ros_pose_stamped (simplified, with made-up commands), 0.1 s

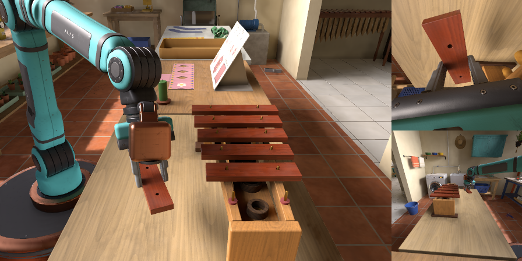R 527 -571 133, 10 -35 -93, 96 28 0, 43. Camera 581 -1049 506, 7 87 -48, 100 -8 0
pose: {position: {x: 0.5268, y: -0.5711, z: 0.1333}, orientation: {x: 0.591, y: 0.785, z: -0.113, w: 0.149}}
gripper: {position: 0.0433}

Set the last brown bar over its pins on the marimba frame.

pose: {position: {x: 0.5384, y: -0.5851, z: 0.1767}, orientation: {x: 0.498, y: 0.847, z: -0.095, w: 0.160}}
gripper: {position: 0.0334}
